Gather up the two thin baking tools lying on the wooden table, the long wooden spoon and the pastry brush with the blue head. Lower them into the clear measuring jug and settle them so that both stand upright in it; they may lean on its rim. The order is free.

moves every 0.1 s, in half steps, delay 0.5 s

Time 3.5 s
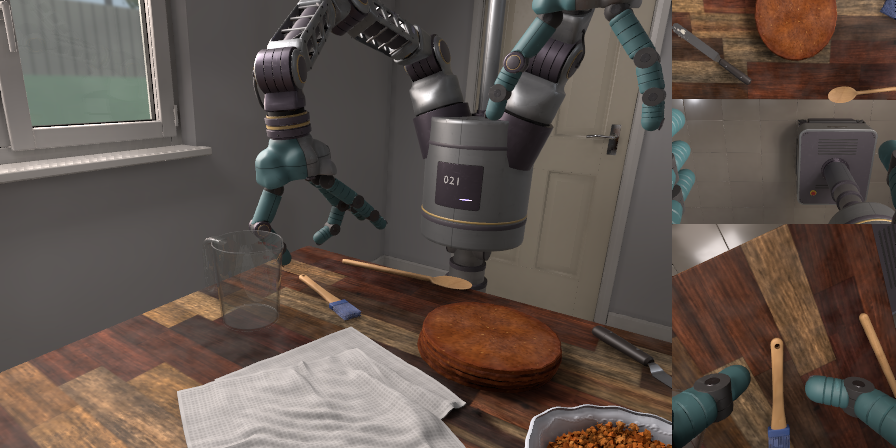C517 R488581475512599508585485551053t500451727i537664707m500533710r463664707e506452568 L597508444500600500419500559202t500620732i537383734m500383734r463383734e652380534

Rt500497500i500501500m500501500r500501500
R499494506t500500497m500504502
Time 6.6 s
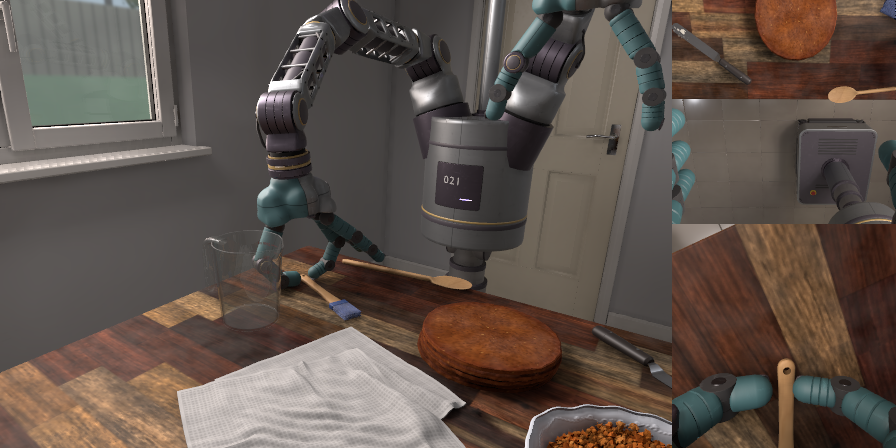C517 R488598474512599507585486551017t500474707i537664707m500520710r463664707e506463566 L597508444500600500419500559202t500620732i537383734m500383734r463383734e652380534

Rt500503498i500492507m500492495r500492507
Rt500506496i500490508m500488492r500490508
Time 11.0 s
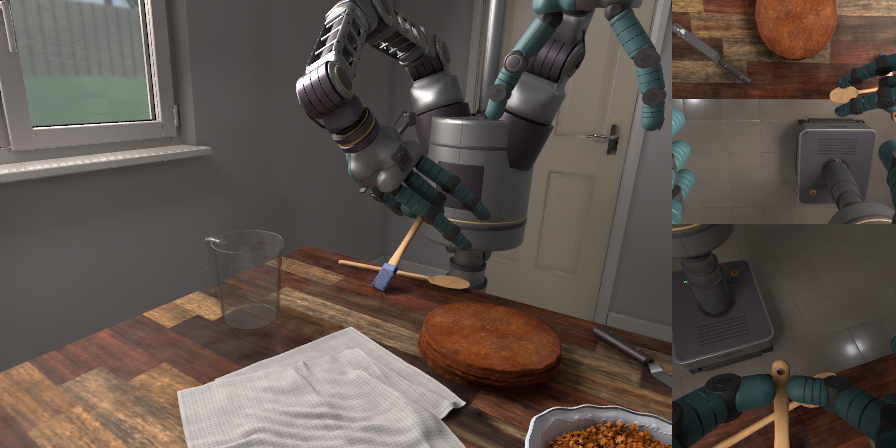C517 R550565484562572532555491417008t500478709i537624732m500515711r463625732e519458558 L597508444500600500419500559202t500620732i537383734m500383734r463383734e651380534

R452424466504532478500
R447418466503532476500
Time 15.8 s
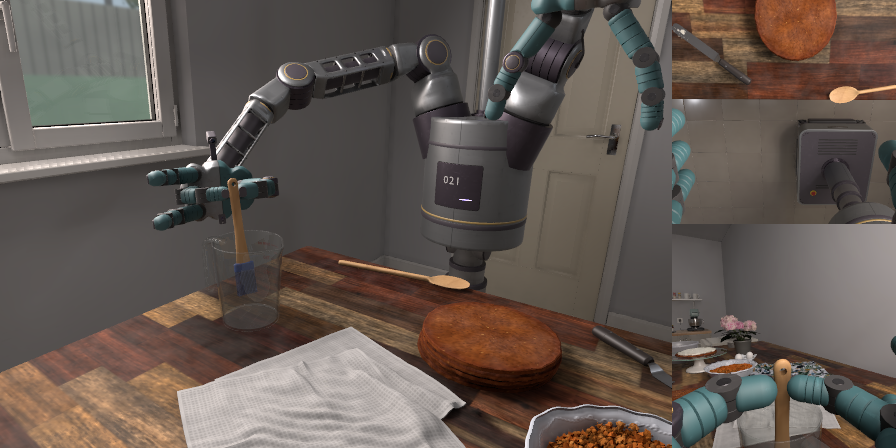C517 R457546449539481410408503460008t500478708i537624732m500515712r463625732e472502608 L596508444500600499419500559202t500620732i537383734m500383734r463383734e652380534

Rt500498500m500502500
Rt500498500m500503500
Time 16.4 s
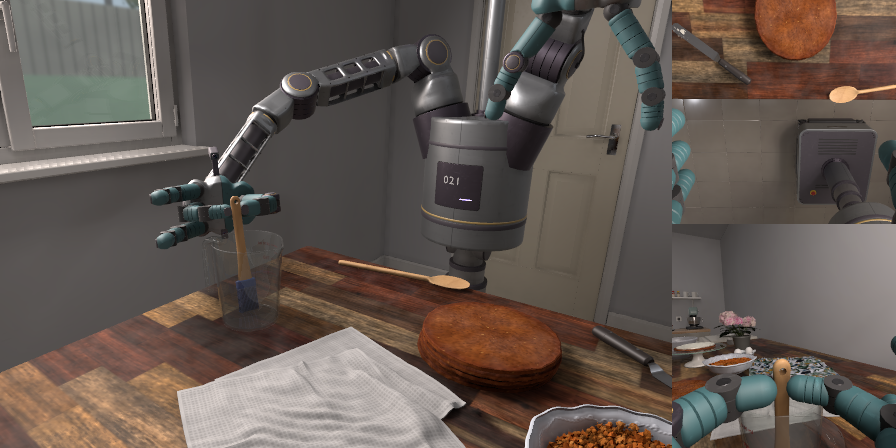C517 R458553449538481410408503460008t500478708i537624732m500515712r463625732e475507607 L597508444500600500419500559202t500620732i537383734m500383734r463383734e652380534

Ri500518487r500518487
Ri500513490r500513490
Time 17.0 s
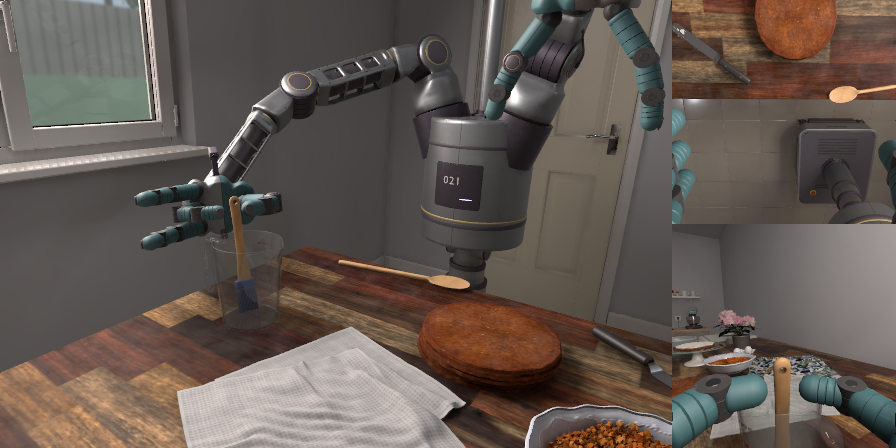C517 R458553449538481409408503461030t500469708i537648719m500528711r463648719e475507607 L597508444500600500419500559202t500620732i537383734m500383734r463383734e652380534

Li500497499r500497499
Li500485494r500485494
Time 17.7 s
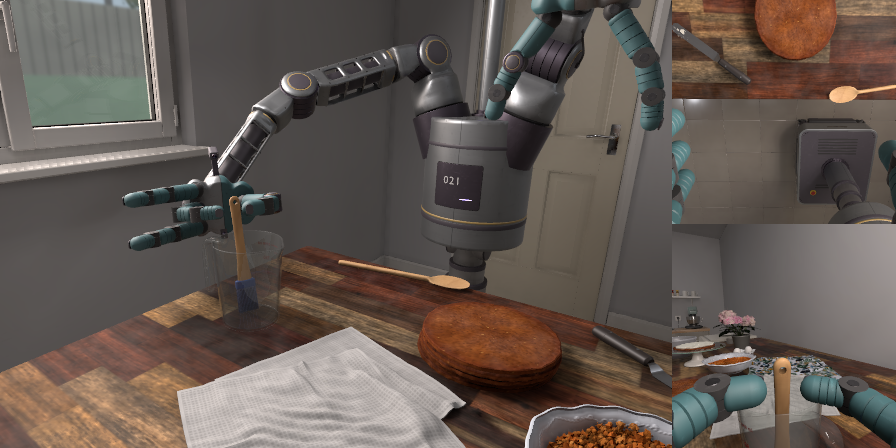C517 R458553449538481410408503461031t500469708i537663707m500528711r463664707e475507607 L596508444500600500419500559202t500620732i537383734m500383734r463383734e652380534

hold
Li500497497r500497497
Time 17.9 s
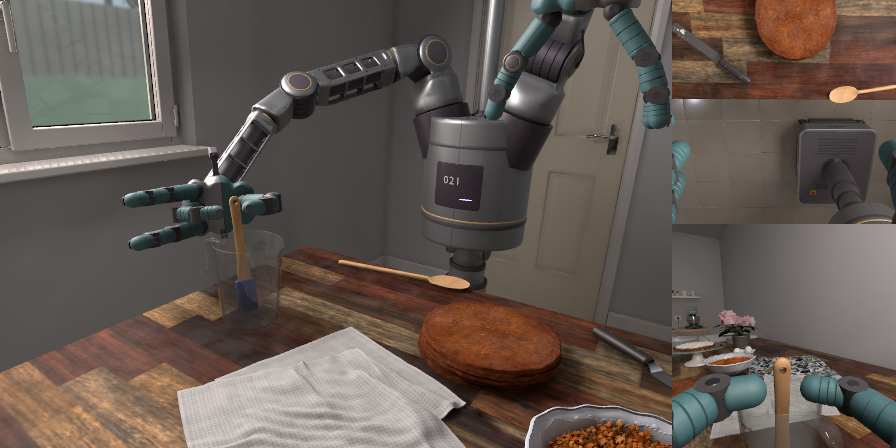C517 R458553449538481410408503461031t500469708i537663707m500528711r463664707e475507607 L597508444500600500419500559202t500620732i537369729m500383734r463369729e652380534

R499496508 L496500505498502497500t500494500m500506500
R495496518 L488504511491506491500t500489500m500511500
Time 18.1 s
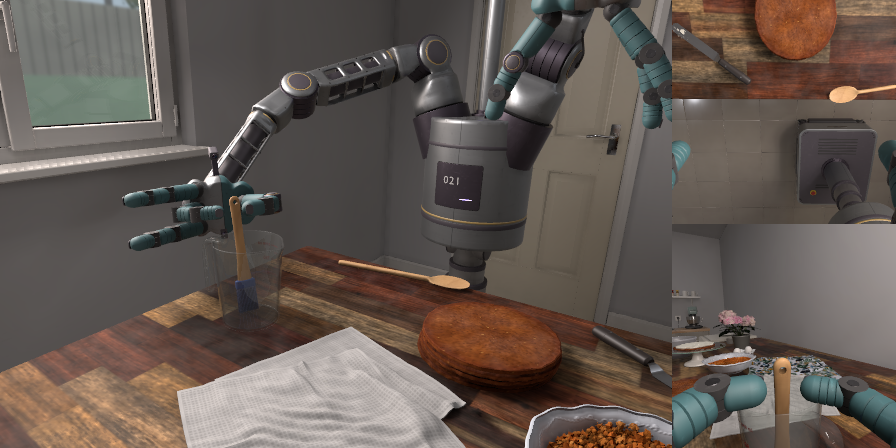C517 R458553449538481410408503461031t500469708i537663707m500528711r463664707e475507607 L597508444500600500419500559202t500619732i537350718m500383734r463350718e652380534

R491496528 L480508517489508488500t500489500m500512500
R490496531 L479508519488508486500t500491500m500511500
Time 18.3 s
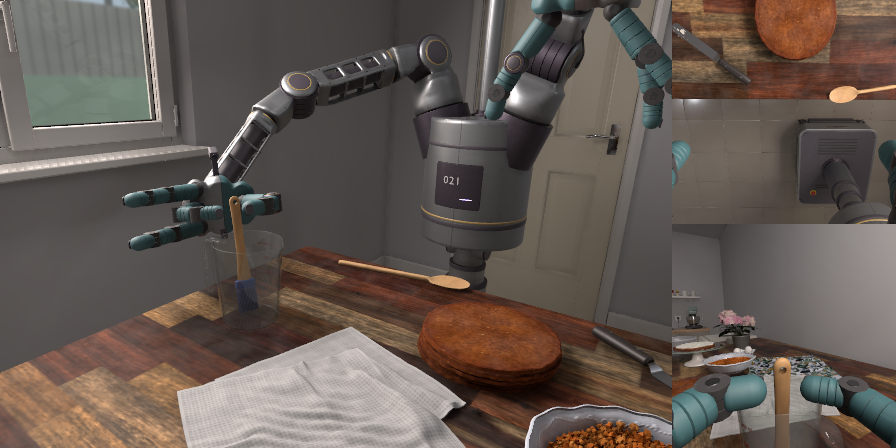C517 R458553449538481410408503461031t500469708i537663707m500528711r463664707e475507607 L597508444500600500419500559202t500620732i537339709m500383734r463339709e651380534

R486498539 L470516523491514487500t500493500m500511500
R480496555e487494524 L451532534495522493500t500494500m500511500
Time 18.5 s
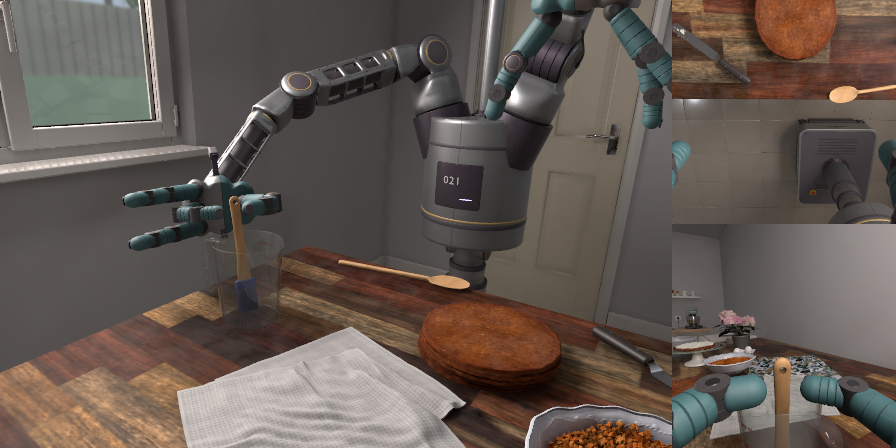C517 R458553449538481409408503461031t500469708i537663707m500528711r463664707e475507607 L596508444500600500419500559202t500619732i537337707m500383734r463337707e652380534

R469490575 L435542543499530498500t500494499m500511499
R466482587 L429546549500534500500t500493499m500511500
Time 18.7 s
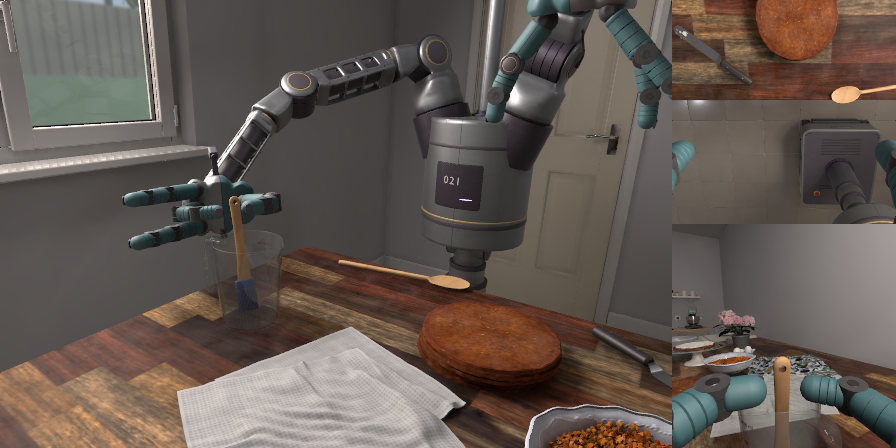C517 R457553450538482409408503461031t500469708i537663707m500528711r463664707e474507608 L595509444503600497421504561195t500613732i537339710m500390735r463339710e650379535

R465474590 L429546552498534501500t500492499m500512500
R466466587 L429546549500534503500t500492500m500513500
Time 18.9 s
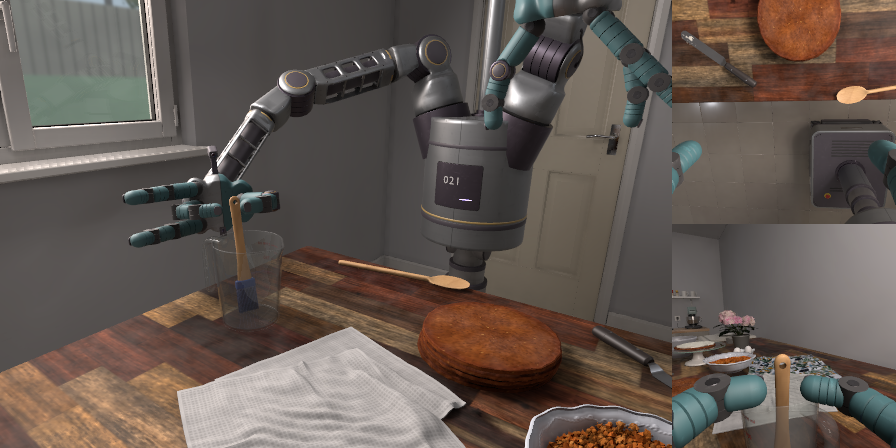C517 R456553454538481409408503461031t500469708i537663707m500528711r463664707e472506611 L593510446507599493423510563181t500607732i537339710m500398735r463339710e647379536

R472466575 L427546549500534503500t500491500m500512500
R478472556 L430546546501534502500t500491500m500512500
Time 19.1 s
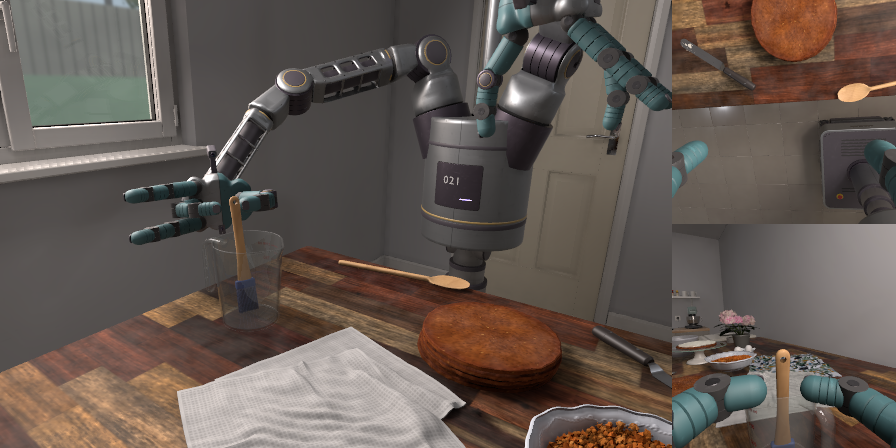C517 R453553459537481409408503461031t500469708i537663707m500528711r463664707e470504615 L588514449510599490428514568170t500603733i537339710m500405735r463339710e644379537

R488482532 L428548548501534502500t500490500m500512500
R496490512 L430548546500534503500t500490500m500512500
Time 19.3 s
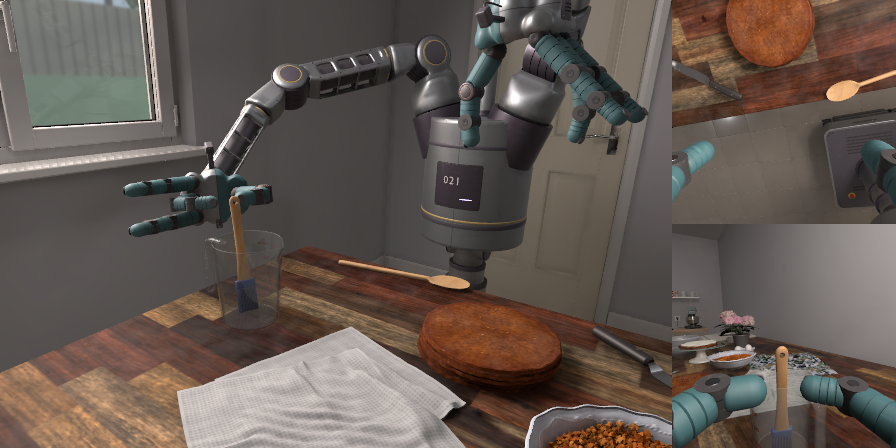C517 R450552468537482409408503462031t500469708i537664707m500528711r463664707e466500622 L580519454509599489438514577159t500599732i537340710m500412734r463340710e640380536

R504494502 L431548548500534503500t500490500m500512500
L429546549501534504500t500490500m500512500
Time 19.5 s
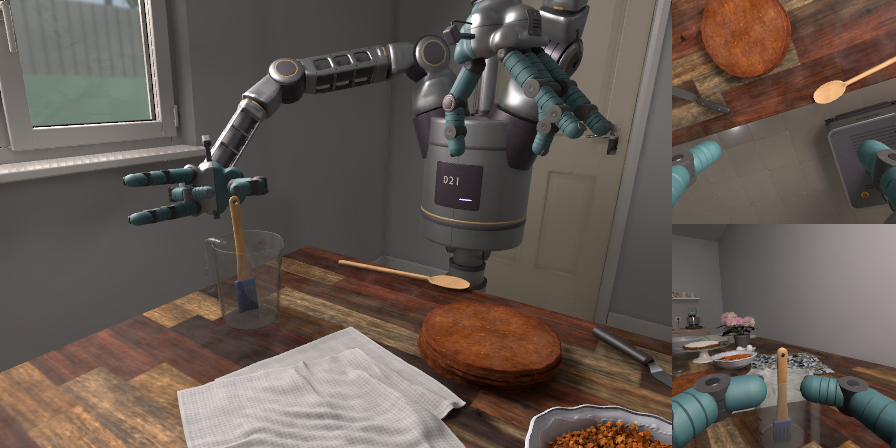C517 R446549477537482409408503462031t500469708i537664707m500528711r463664707e463496630 L572525459508599488449515585146t500594732i537340710m500420734r463340710e636381536

L428546548501534504500t500490500m500512500e457532481
R503496500 L430546546501534502500t500490500m500512495
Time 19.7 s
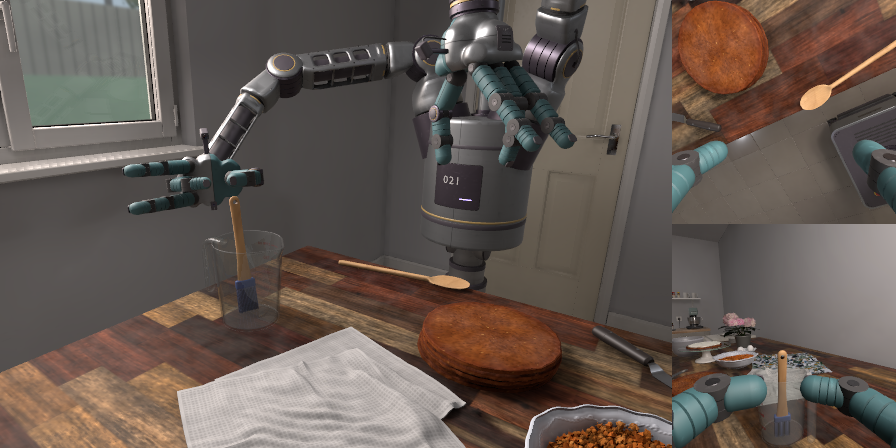C517 R443546484537482409408503462031t500469708i537664707m500528711r463664707e462492635 L564530465507599487460515591134t500589732i537340710m500427734r463340710e632382536

R503496500 L432546545501534502500t500490500m500512488
L428546548501534504500t500488500m500511482
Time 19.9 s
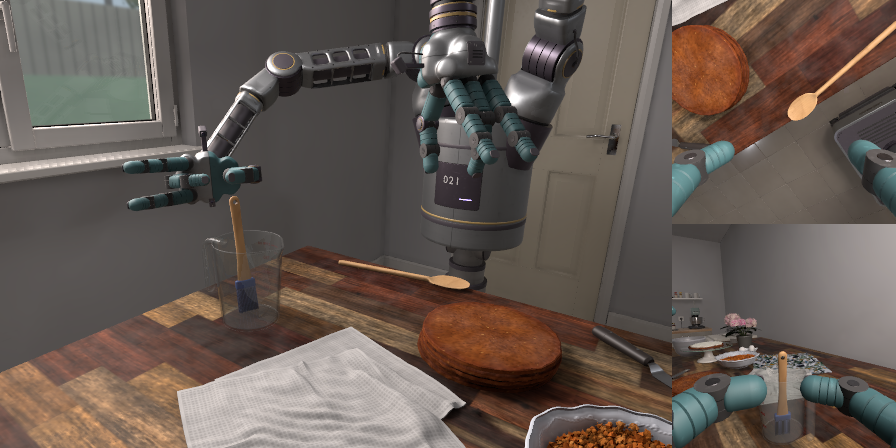C517 R442546485538482409408503461031t500469708i537664707m500528711r463664707e461492636 L556536469505599486473515595121t500584732i537340710m500435734r463340710e627384535

L431548548501534504500t500488500m500511482
L435550543500532503500t500488500m500510489
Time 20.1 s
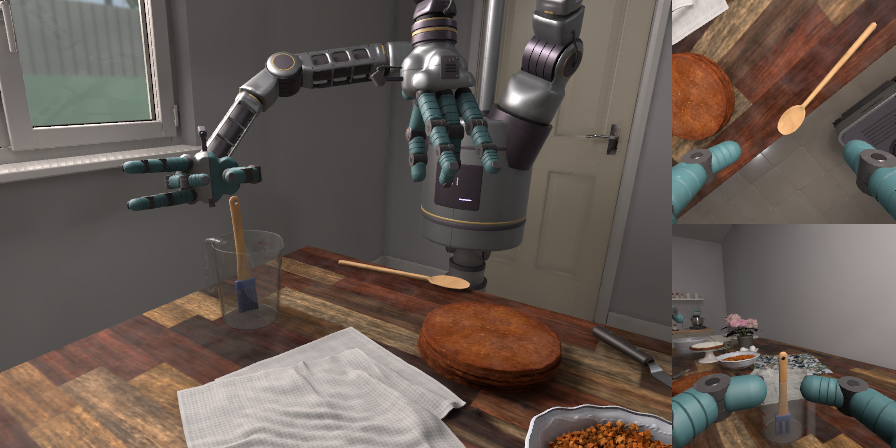C517 R442546486538482409408503461031t500469708i537664707m500528711r463664707e461492635 L548541475503599486485514598108t500578732i537340710m500442734r463340710e622386534

L440554540500530503500t500488498m500509495
L448562534500528503500t500488491m500502499
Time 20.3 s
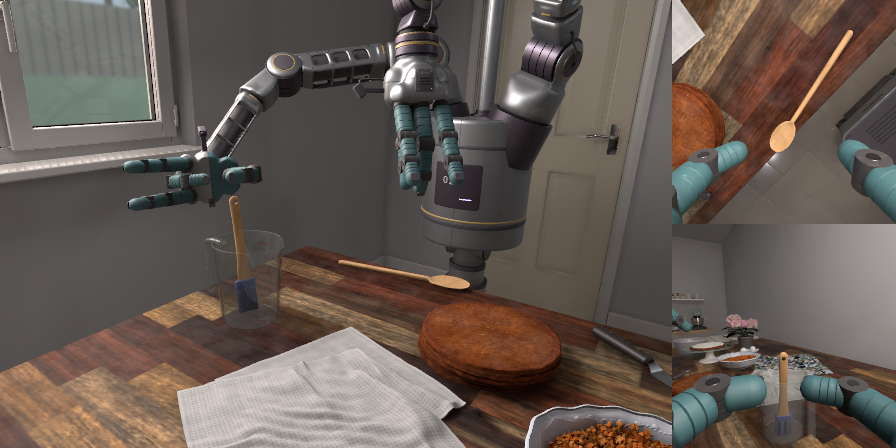C517 R442546486538481409408503461031t500469708i537664707m500528711r463664707e462492635 L540547480502599486499514599094t500572732i537340710m500450733r463340710e617390533

L464570525500524503500t500488485m500504499
L480574514501520504500t500489481e466554475
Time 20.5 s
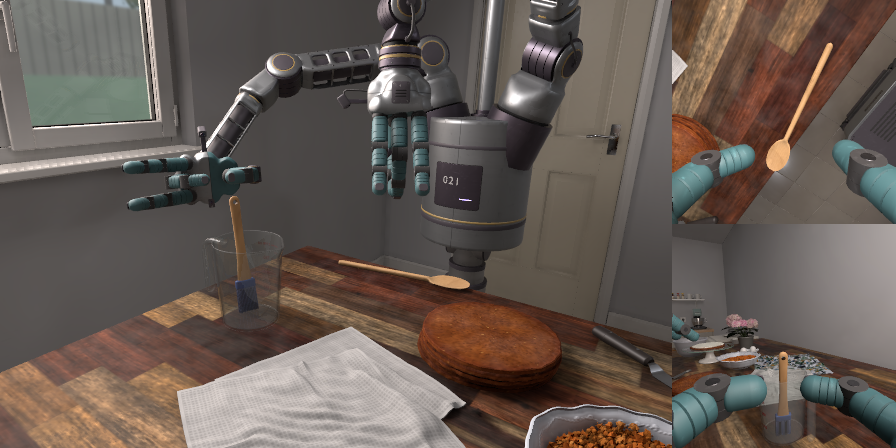C517 R442546485538481410408503461031t500469708i537664707m500528711r463664707e462492635 L531552485499599486512514598079t500566732i537340710m500459722r463340710e611393532

L493566507501514504500t500489484e476548476
L503550500501508504500t500491490m500501500e482536481
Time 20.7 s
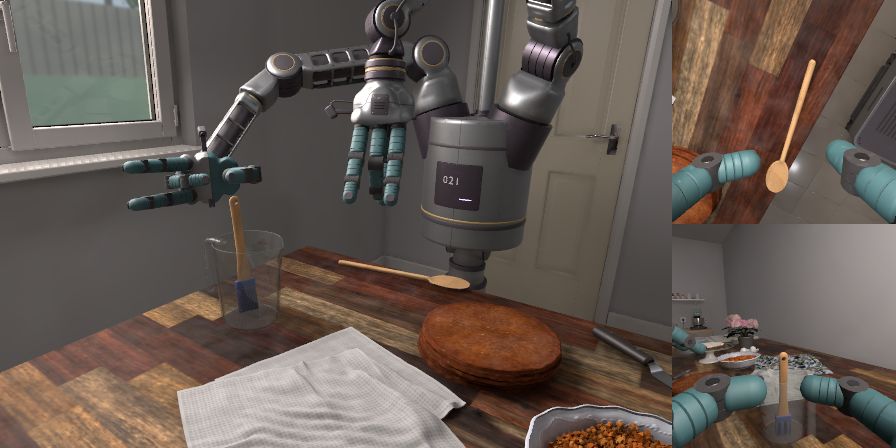C517 R442546486538481410408503461031t500469708i537664707m500528711r463664707e461492635 L524558490498599487524514596065t500559732i537340710m500466712r463340710e605397531

L504528499t500493496e489524488
L503508498498500504500t500495499e494514492
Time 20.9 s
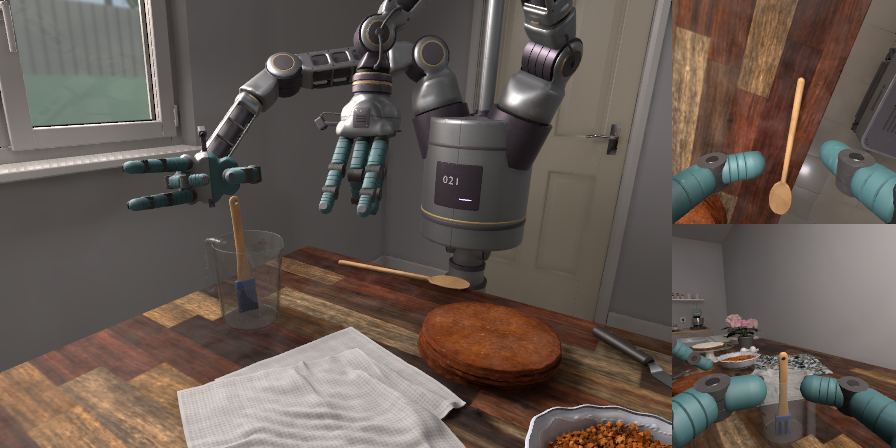C517 R442546486538481409408503461031t500469708i537664707m500528711r463664707e461492635 L517565494497599487535513593054t500551729i537340710m500469711r463340710e600402531

Lt500504505i500498498m500507497r500498498e497508495
Lt500507503i500496496m500500499r500496496
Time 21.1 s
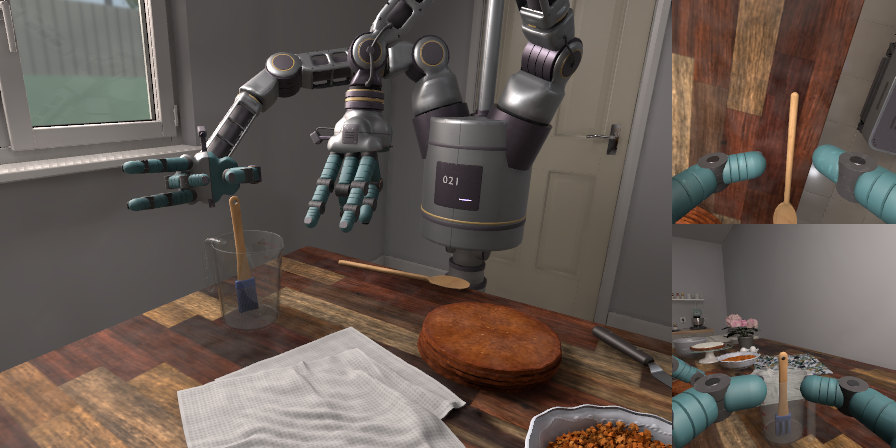C517 R442546486538481409408503461031t500469708i537664707m500528711r463664707e461492635 L514573496496599487542513590043t500542718i537340710m500471711r463340710e595407529

L504496502500500500500t500500499i500496496m500499501r500496496
L503498500t500495498i500494494r500494494
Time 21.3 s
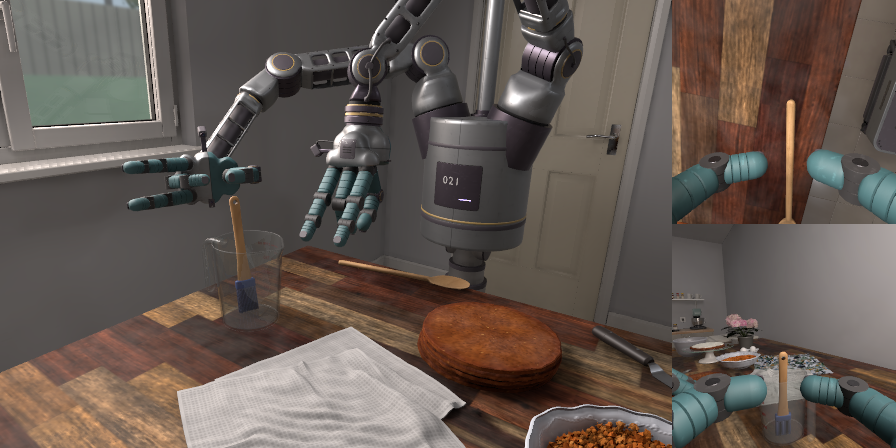C517 R442546485538481409408503461031t500469708i537664707m500528711r463664707e461492635 L514580496495599488545513588036t500536708i537340710m500472711r463340710e593411527

hold
R504494499 Li500496496m500499500r500496496
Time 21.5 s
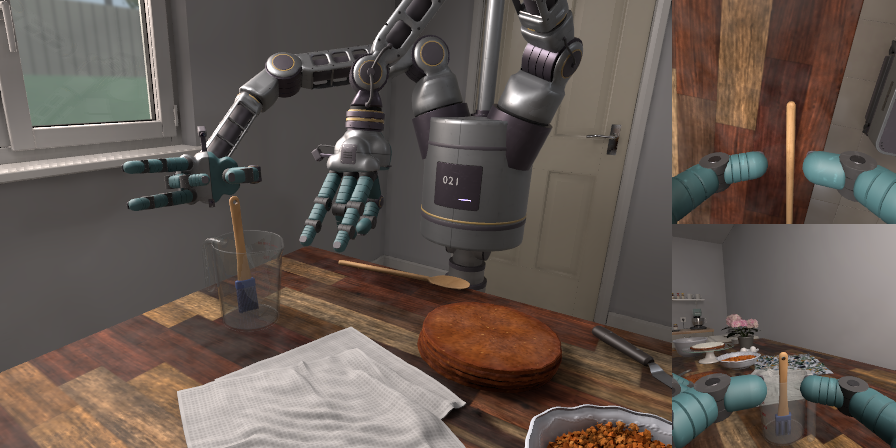C517 R442546486538481410408503460031t500469708i537664707m500528711r463664707e461492635 L514582496494599488545514588033t500533707i537340710m500472711r463340710e593412527

hold
Li500496496r500496496
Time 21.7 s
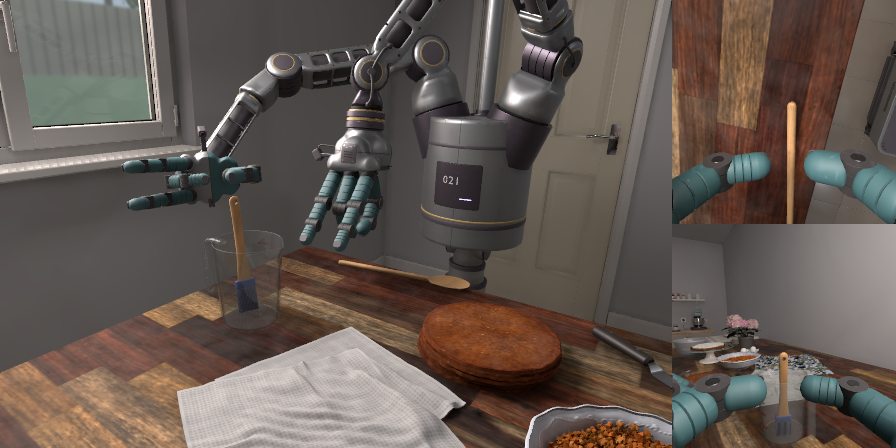C517 R442545486538481410408503460031t500469708i537664707m500528711r463664707e462492635 L514581496493599487545514588032t500536710i537341711m500475709r463341711e593411527

Li500496496r500496496
Li500496496r500496496
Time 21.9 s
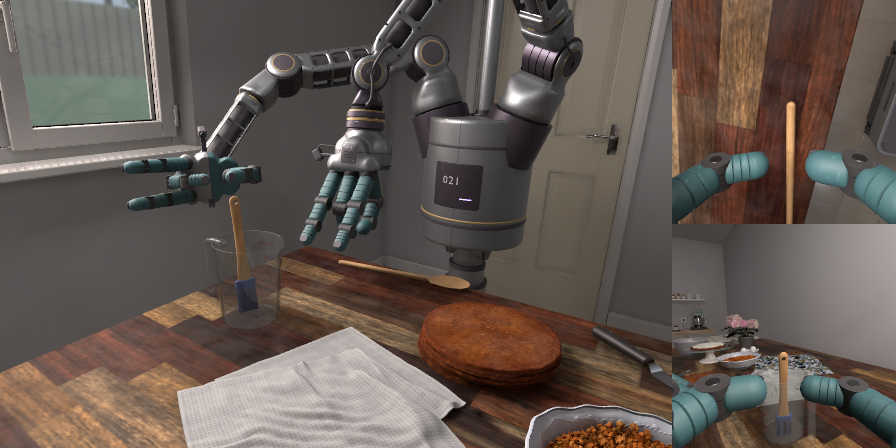C517 R442546486538481410408503460031t500469708i537664707m500528711r463664707e462492635 L514581496494599487545514588034t500535708i537341711m500473711r463341711e593411527

L503500500i500496496r500496496
L504516502i500496496r500496496
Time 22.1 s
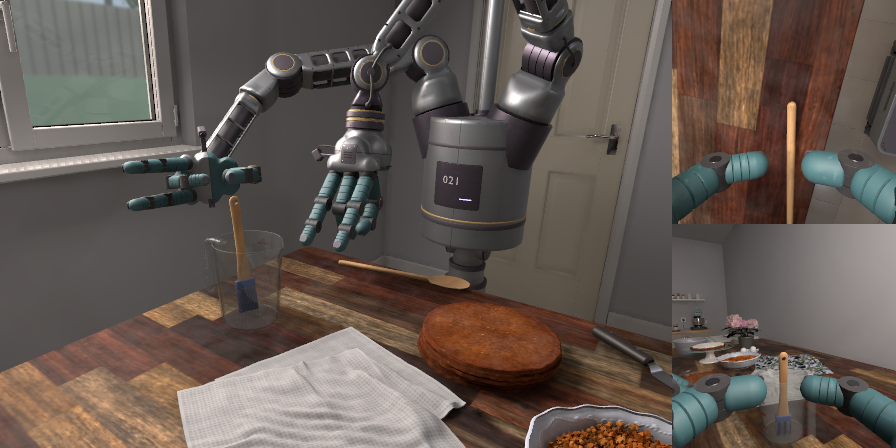C517 R442546485538481410408503460031t500469708i537664707m500528711r463664707e462492635 L514581496494599487545514588031t500532708i537341711m500472711r463341711e593412527

R503496500 L504534502i500496496r500496496
L504550502500502500500i500496497r500496497
L501554502
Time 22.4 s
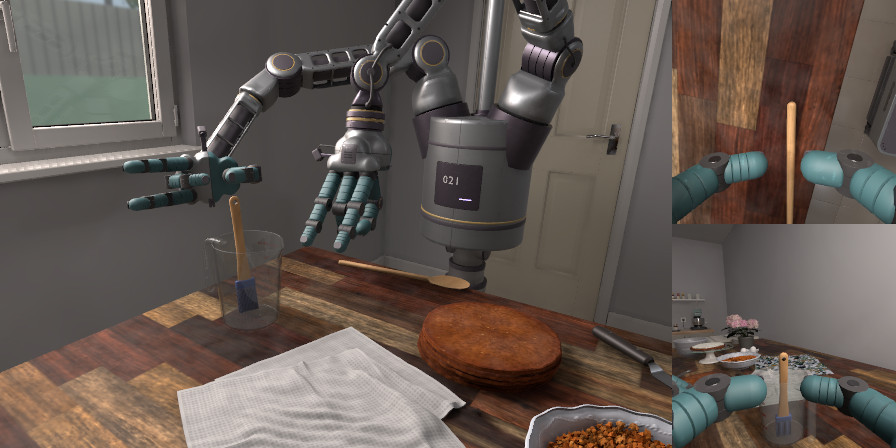C517 R442545485538481410408503460031t500469708i537664707m500528711r463664707e462492635 L514581496494599487545514588031t500531708i537343713m500472711r463343713e593411527

L503550500
L503540500i500494494r500494494
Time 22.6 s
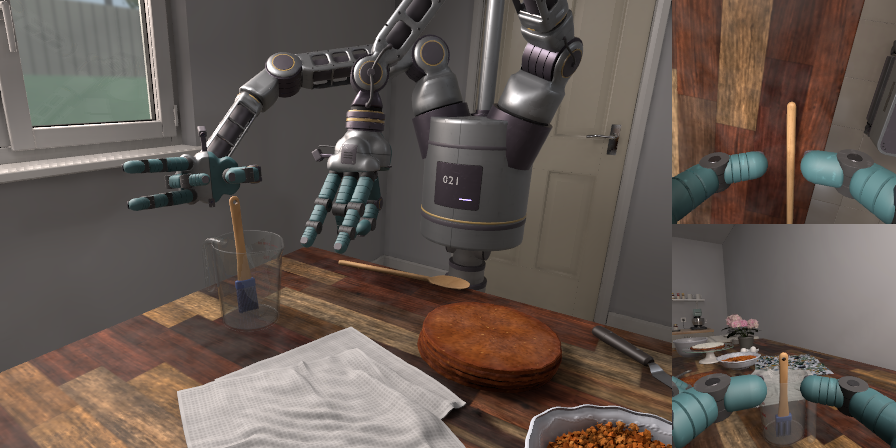C517 R442545485538481410408503460031t500469708i537664707m500528711r463664707e462492635 L514582496494599487545514588031t500531708i537344714m500472711r463344714e593412527

L503526500500500503500i500494494r500494494
L504516502i500494494r500494494
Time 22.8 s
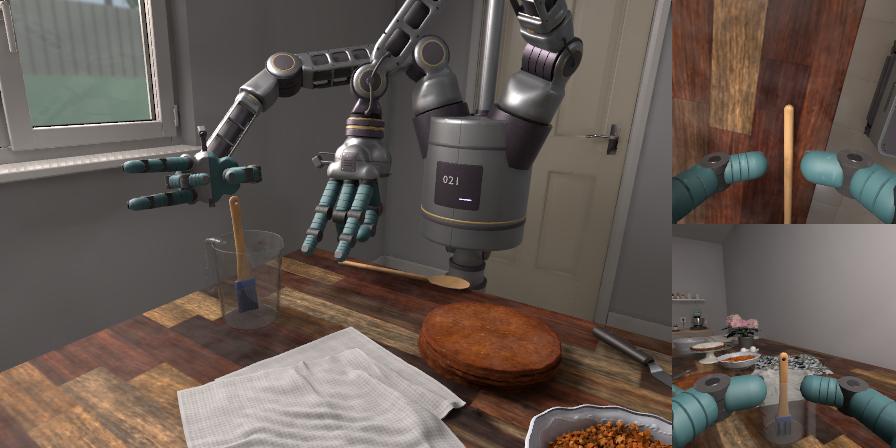C517 R442545485538481410408503461031t500469708i537664707m500528711r463664707e462492635 L514587496494599488546514588031t500531708i537346716m500472711r463346716e591414526

L503506500i500493494r500493494
hold
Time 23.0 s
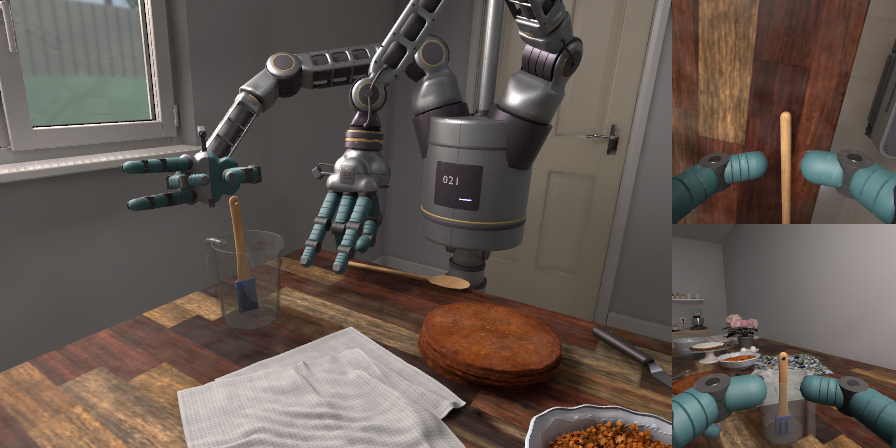C517 R442546485538481410408503461031t500469708i537664707m500528711r463664707e462492635 L514594497494599488546513588031t500531708i537343713m500472711r463343713e588418526

hold
Lt500499501i500496496m500503500r500496496
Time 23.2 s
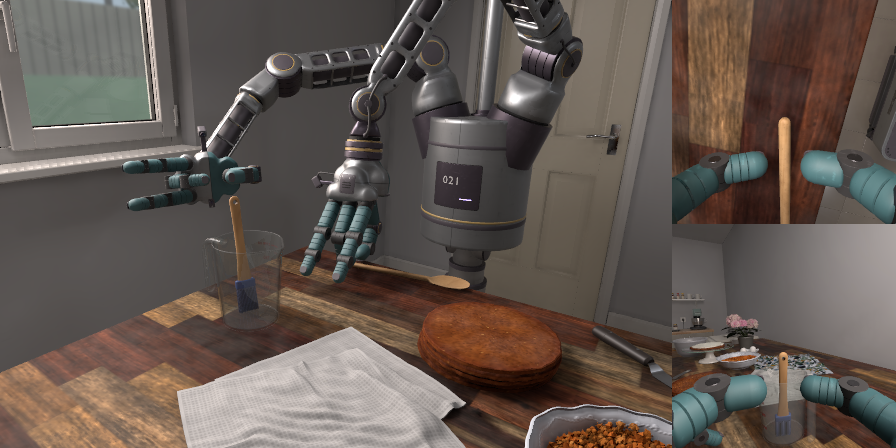C517 R442546485538481410408503461031t500469708i537664707m500528711r463664707e462492635 L514598497494599488546513588031t500531708i537343713m500472711r463343713e586421525

Lt500496501i500498498m500505500r500498498
Lm500505500
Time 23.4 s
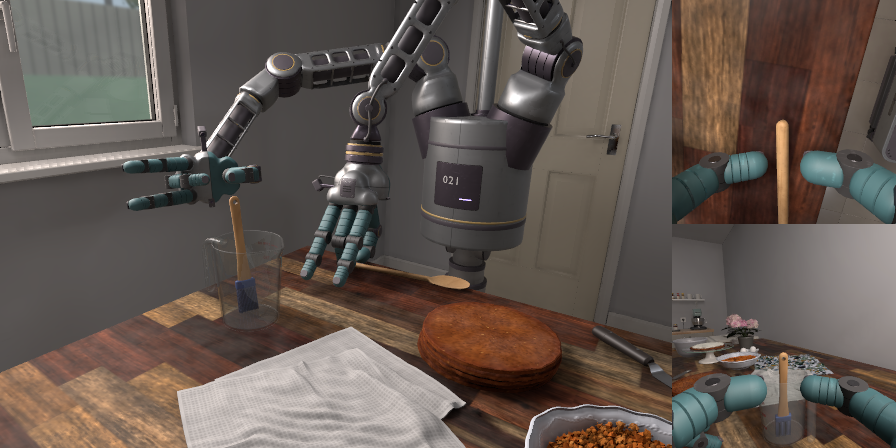C517 R442545485538481410408503460031t500469708i537664707m500528711r463664707e462492635 L514599497494599488546514588031t500530707i537343713m500472711r463343713e585423525

Lt500497501m500505500
Lt500498501m500505500
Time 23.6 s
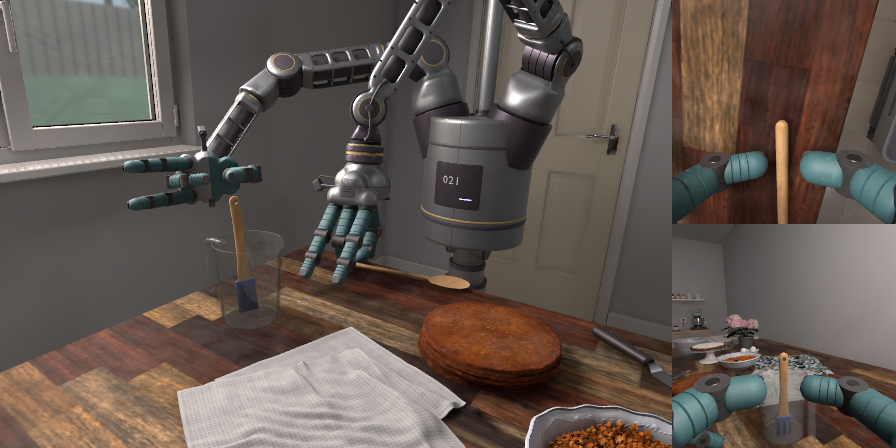C517 R442545485538481410408503460031t500469708i537664707m500528711r463664707e462492635 L514599497494599488546514588030t500530707i537338709m500472711r463338709e585423525

Lt500498501m500505500
Lt500497501m500505500
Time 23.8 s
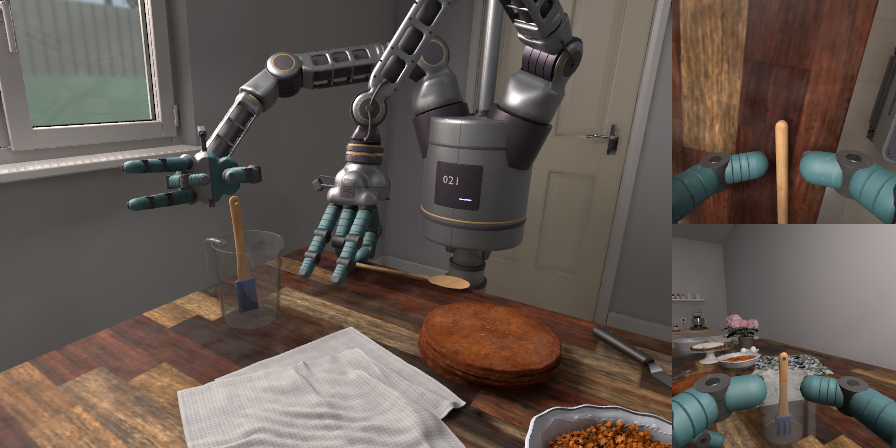C517 R442545485538481410408503460031t500469708i537664707m500528711r463664707e462492635 L514599497494599488546513588028t500530707i537338709m500473711r463338709e585423525

Lt500497501m500505500
Lt500497501m500505500
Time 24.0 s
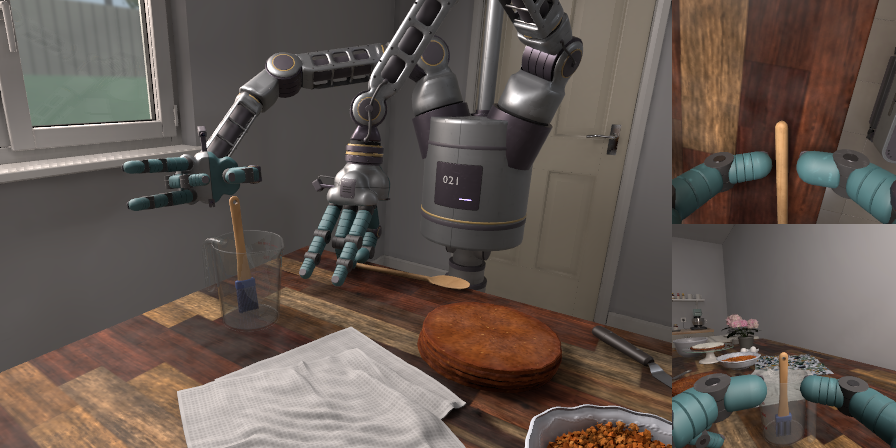C517 R442545485538481410408503460031t500469708i537664707m500528711r463664707e462492635 L514599497494599488546513588022t500527707i537339709m500476711r463339709e585423525

Lt500496501m500505500
Lm500500499
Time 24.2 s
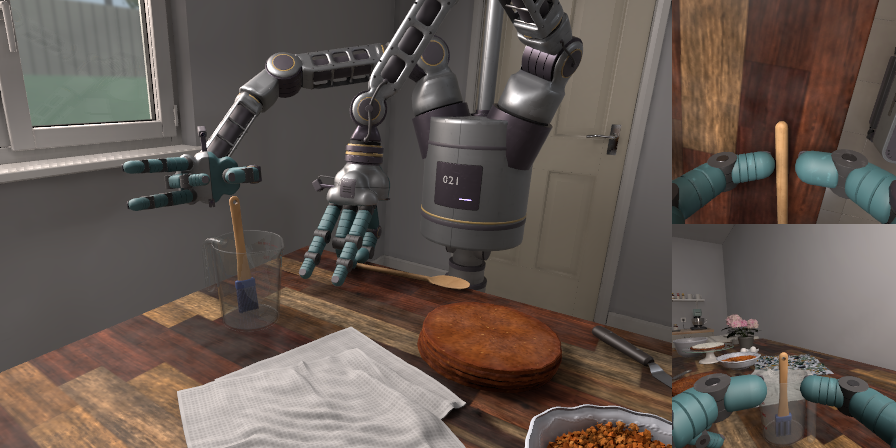C517 R442545485538481410408503460031t500469708i537664707m500528711r463664707e462492635 L514599497494599488546513588018t500526707i537339709m500479711r463339709e585423525

Lt500496500m500499500
Lt500501500m500502499
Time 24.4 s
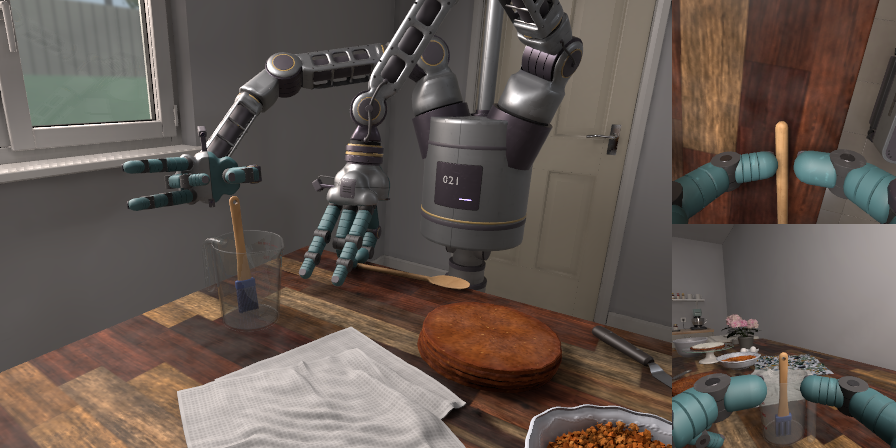C517 R442545485538481410408503460031t500469708i537664707m500528711r463664707e462492635 L514599497494599488546514588013t500524707i537339709m500482711r463339709e585423525

Lt500499499i500500499m500506498r500500499
Li500503502r500503502
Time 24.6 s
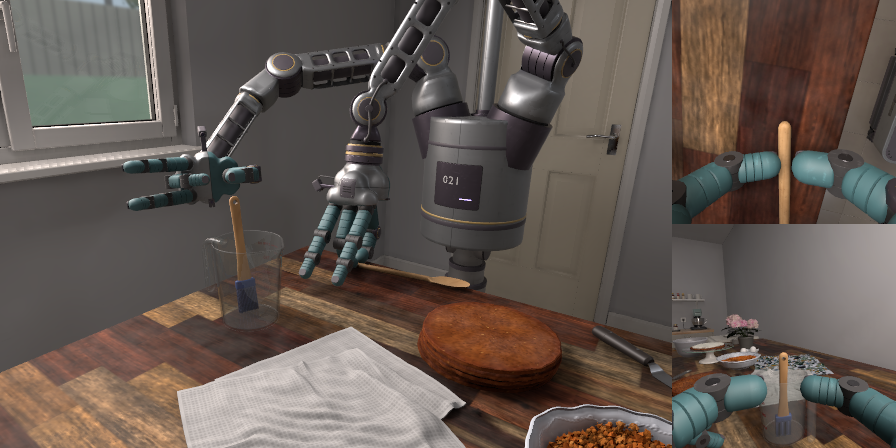C517 R442545485538481410408503460031t500469708i537664707m500528711r463664707e462492635 L514599497494599488546514588009t500522707i537339709m500485711r463339709e585423525

Li500503502r500503503
Li500500499
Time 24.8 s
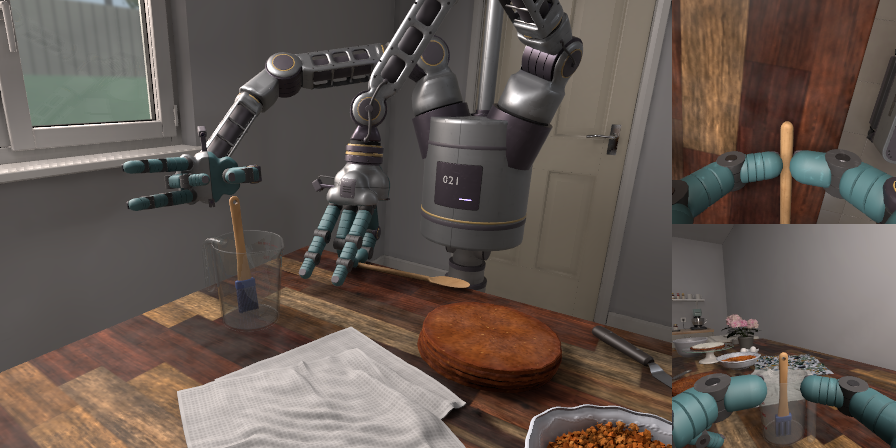C517 R442545485538481410408503460031t500469708i537664707m500528711r463664707e462492635 L514599497493599488546514588006t500520708i537339709m500486710r463339709e585423525

Li500497498r500498498
hold
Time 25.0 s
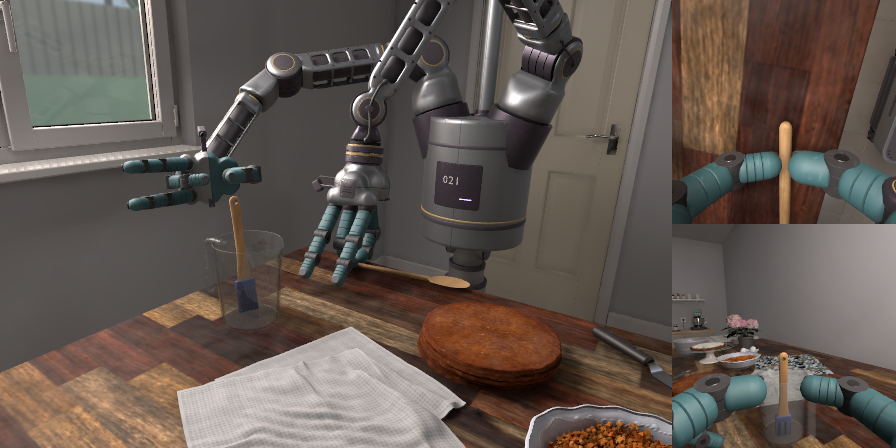C517 R442545485538481410408503460031t500469708i537664707m500528711r463664707e462492635 L514599497493599488546514588005t500520707i537339710m500486710r463339709e585423525

L506496501
L506488501502500503500
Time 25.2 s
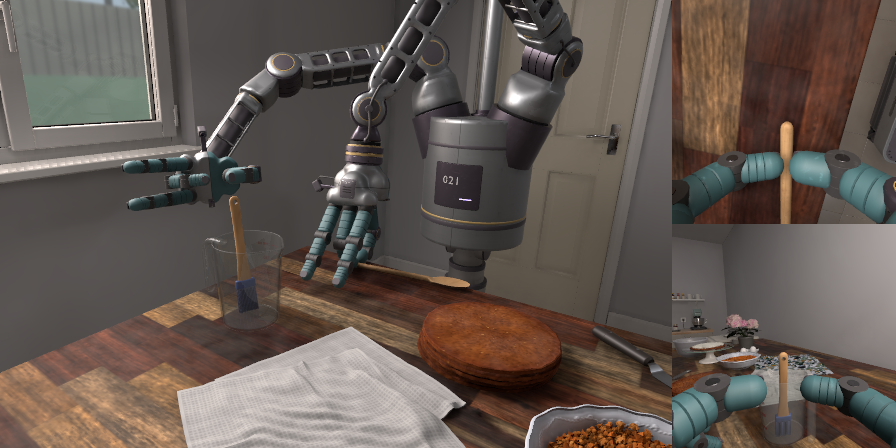C517 R442545485538481410408503460031t500469708i537664707m500528711r463664707e462492635 L514599497493599488546514588004t500520707i537346715m500488710r463346715e585423525

L504476499505500507500
L505468497504500509500t500497499i500500499m500505498r500496497
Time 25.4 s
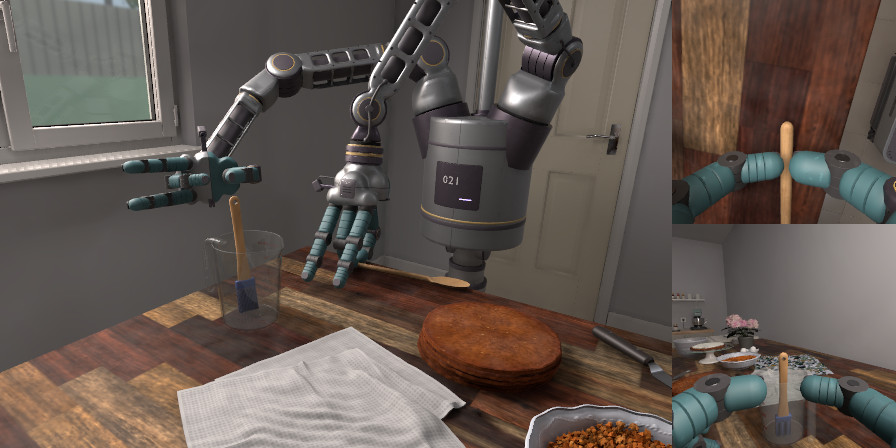C517 R442545485538481410408503460031t500469708i537664707m500528711r463664707e462492635 L514599497493599488546514588004t500520707i537350718m500488710r463346715e585423525

L506468498504500509500i500501501r500497498
L504468499506498508500t500496498i500502501m500506497r500499499
